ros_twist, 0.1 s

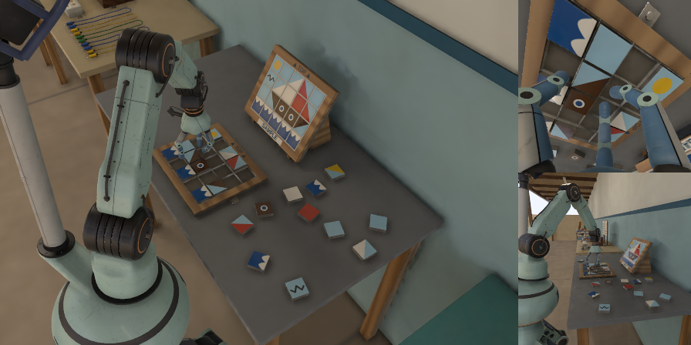R 417 194 52, -1 -3 -100, 94 -33 0, 50, tips 0 -64 146, 15 9 146, -15 9 147. Base. Camera -298 -577 1074, 54 40 -74, 60 -80 1

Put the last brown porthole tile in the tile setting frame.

twist: {linear: {x: -0.023, y: -0.070, z: 0.023}, angular: {x: 0.01, y: -0.03, z: -0.09}}
gripper: {position: 0.050}
thumb: {thumb_x: 0.000, thumb_y: 0.000, thumb_z: 0.000}
index: {index_x: 0.000, index_y: 0.000, index_z: 0.000}
middle: {middle_x: 0.000, middle_y: 0.000, middle_z: 0.000}
cmd_vel: {linear: {x: 0.000, y: 0.000}, angular: {z: 0.00}}
